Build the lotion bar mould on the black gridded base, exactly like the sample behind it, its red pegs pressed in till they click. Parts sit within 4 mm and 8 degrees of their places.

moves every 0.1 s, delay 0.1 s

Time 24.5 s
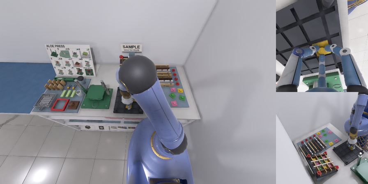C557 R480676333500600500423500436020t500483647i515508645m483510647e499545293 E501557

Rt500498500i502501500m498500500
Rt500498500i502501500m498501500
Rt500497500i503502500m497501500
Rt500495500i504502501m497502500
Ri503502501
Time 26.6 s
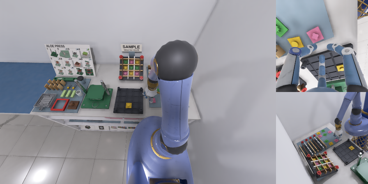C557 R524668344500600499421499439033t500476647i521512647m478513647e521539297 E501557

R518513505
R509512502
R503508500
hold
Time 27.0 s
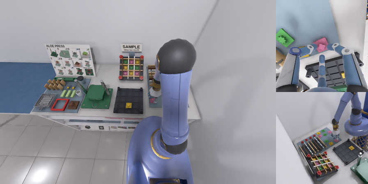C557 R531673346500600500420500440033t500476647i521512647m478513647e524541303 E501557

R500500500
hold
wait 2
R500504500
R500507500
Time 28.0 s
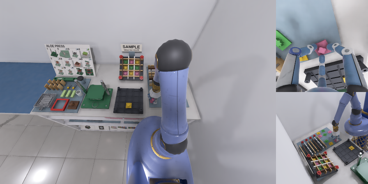C557 R531678346500600500420500440033t500476647i521512647m478513647e523544308 E501557

hold
hold
Rt500504500i497499500m503498500
Rt500506500i496497500m505497500
Rt500506500i496497500m505497500
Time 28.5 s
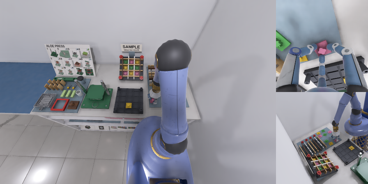C557 R531678346500600500420500440031t500477647i520512647m479512647e524544308 E501557

Rt500506500i495497500m505497500
Rt500506500i495498500m505497500
Rt500501499i498499499m502499499
R500501500t500504498i494497497m506496497
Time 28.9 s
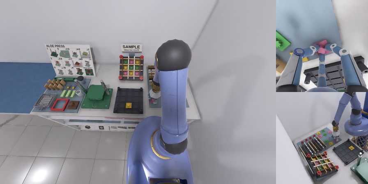C557 R531678346500600500420500440020t500483648i516509648m484510648e524544308 E501557

Rt500505497i493496496m508495496
Rm507496496
hold
hold
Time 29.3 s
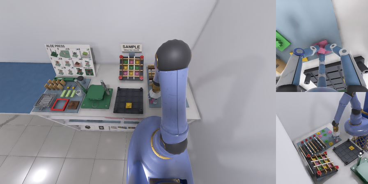C557 R531678346500600500420500439019t500484647i516508647m484509647e524544308 E501557

Rm507497497
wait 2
R500494500e496497495
R498487500
R490479498
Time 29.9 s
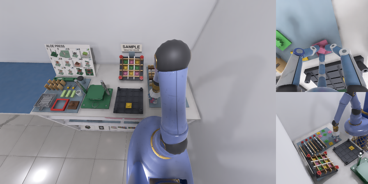C557 R531677346500600500420500440019t500484647i516508647m484509646e523544308 E501557

R481475496
R466480494500501500500
R454489492500502500500
R449496491500502500500
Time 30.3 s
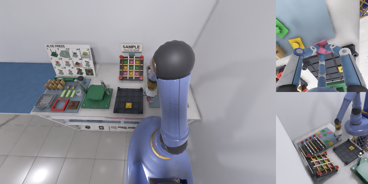C557 R523669345500600500420500440019t500484647i516508647m484509646e520539298 E501557

R448499490500502500500
R448500490499503501500e476504490
R448500490499503501500
R448500490500503501500
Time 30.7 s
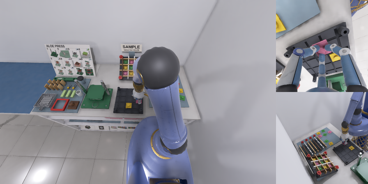C557 R500668340501600500418500443019t500484647i516508647m484509646e511540293 E501557

R448500490500503501500
R449501490
R452504491500501501500
R462510492
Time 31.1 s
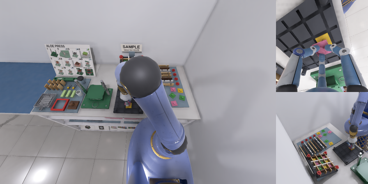C557 R475668335501600500416500446019t500484647i516508647m484509646e501543289 E501557

R473515495
R486514497e485510502
R495511499
Rt500504498i494498497m506498498
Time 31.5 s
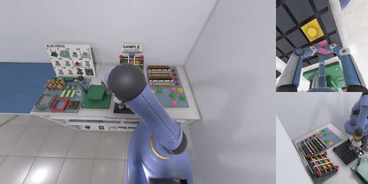C557 R465674333501600500415500447019t500484646i516508647m484509646e492548289 E501557

Rt500503499i495499498m505498499
R500500500m505498498
R500500500
hold
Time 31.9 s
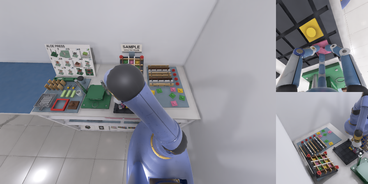C557 R465675333500600500415500447019t500484647i516509646m484509647e491549290 E501557

hold
hold
R501501501500497500500
R501502501500494500500
R500502501
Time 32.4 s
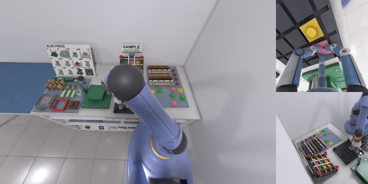C557 R465675333500600500416500445019t500484647i516509646m484509647e492549290 E501557

R500502500
hold
R500501499
hold
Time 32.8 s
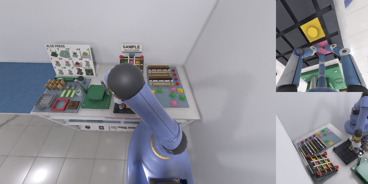C557 R465676333500600500418500442019t500484647i516509646m484509647e492549291 E501557

R500500500
hold
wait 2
Rt500501499i498499499m503499499
Rt500499500i499500500m501500500
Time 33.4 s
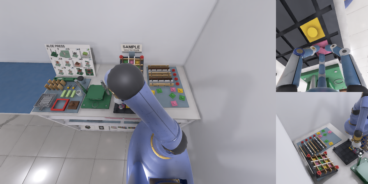C557 R465676333500600500418500442019t500484647i516509646m484509647e491549291 E501557

Ri501500500m499500500
Rt500499500i501501500m498501500
Rt500498500i502501500m498501500
Rt500497500i502502500m498502500
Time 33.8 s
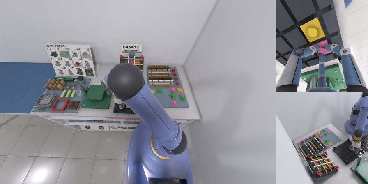C557 R465676333500600500418500442022t500483647i517510647m482510647e491549291 E501557

Rt500494500i504503500m497502500
Ri503502500
hold
hold
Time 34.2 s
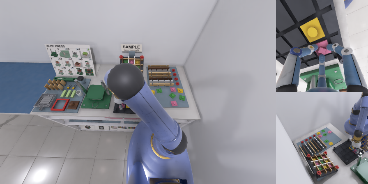C557 R465676333500600500418500442031t500477647i520512647m479512647e491549291 E501557

R501497500t500499500
R501491500
R508484504
R519478510m500500499
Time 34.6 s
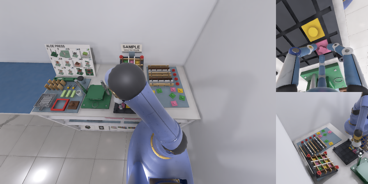C557 R466674333500600500418500442033t500476647i521513647m479512647e492548290 E501557

R532480516
R542489521
R548496525
R550499526500501499500e516499515
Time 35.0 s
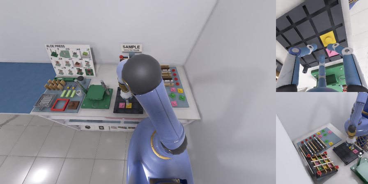C557 R478667340499600500418499442033t500475647i521513647m479512646e501543292 E501557

R550500525e514500515
R550500525500501499500e515501516
R550500525e516502517
R550500525e517503518
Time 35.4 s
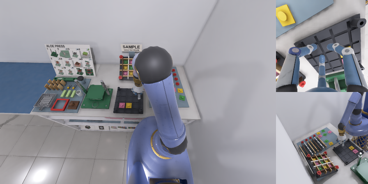C557 R502667352500600499418499443033t500475647i521513647m479512646e509543299 E501557

R549500524501501500500e517504518
R548501524
R543505522
R535511517500500499500
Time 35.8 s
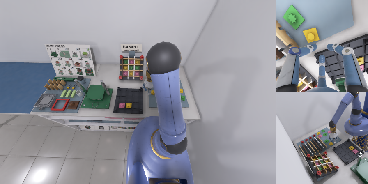C557 R521667362499600500417499444033t500475647i521513647m479512646e517545307 E501557

R523514511
R511513505
R503508502
hold
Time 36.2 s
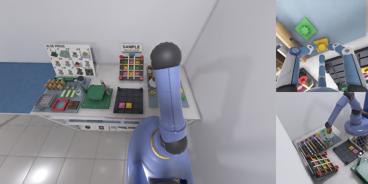C557 R532673367500600499417499444033t500475647i521513647m479512646e521549315 E501557

R500500500
hold
R500500500
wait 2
R500504500
R499508500
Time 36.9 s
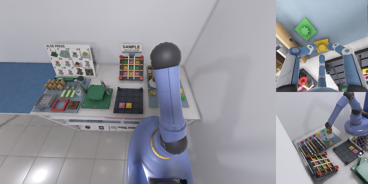C557 R532673368500600500417500444033t500475647i521513647m479512646e521550315 E501557

R499510500
R500510500
R500508499
R500505500
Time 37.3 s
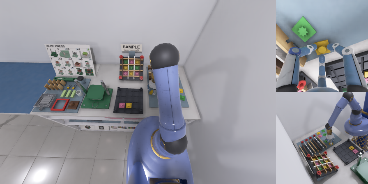C557 R531677368500600500417500444033t500475647i521513647m479512646e521552318 E501557

hold
hold
Rt500503500i498498500m502499500
Rt500505500i496497500m504498500
Rt500505500i496497500
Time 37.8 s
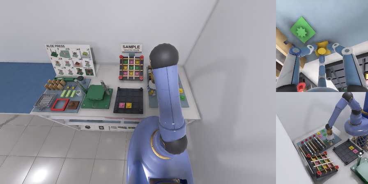C557 R531679368500600500417500444030t500477647i520512647m480512646e521552318 E501557

Rt500505500i496498500m504498500
Rt500505500i496498500m499500500
Rt500501500i496498500m499500500
Ri496497500
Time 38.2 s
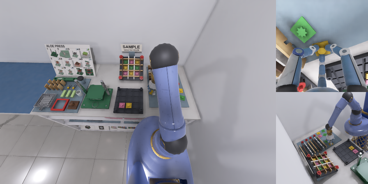C557 R531679368500600500417500444022t500482647i516509647m482511647e521552318 E501557

Rt500502499i499499499m501499499
Rt500506498i496498498m506497498
Rt500507497i495497497m507496497
hold
Rt500505498
hold
R500499500
R500494499
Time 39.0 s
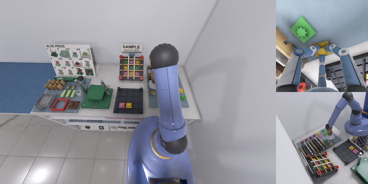C557 R531679368500600500417500444019t500484646i514508646m482511646e521552318 E501557

R497488498
R489482494
R479479489
R467484482500498500500e484488477
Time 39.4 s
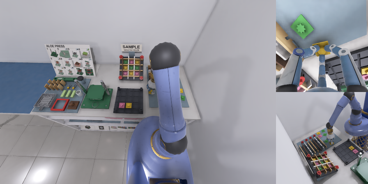C557 R528673366500600500417500444019t500484646i514508646m482511646e520549315 E501557

R458492479500496500500
R453498480500496500500
R451500482499495500500
R450500485499495500500
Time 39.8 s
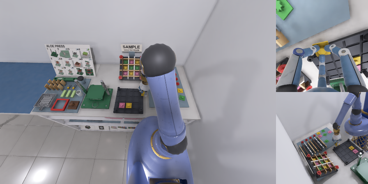C557 R510670357500600501420501440019t500484646i514508646m482511646e513545305 E501557

R449500487500495500500
R449500489500495501500e478505489
R449500490500495501500
R450501492500496501500
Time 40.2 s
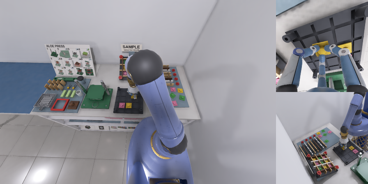C557 R488670351501600500425501434019t500484646i514508646m482511646e504546300 E501557

R453502492
R460506493500499500500
R470509495500499500500
R483510498
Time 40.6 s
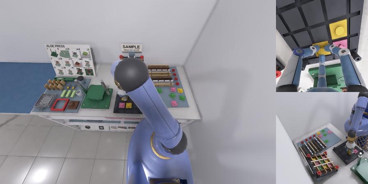C557 R469672348501600500427501432019t500484646i514508646m482511646e495550298 E501557

R493509499
R498505500
R500502500
hold
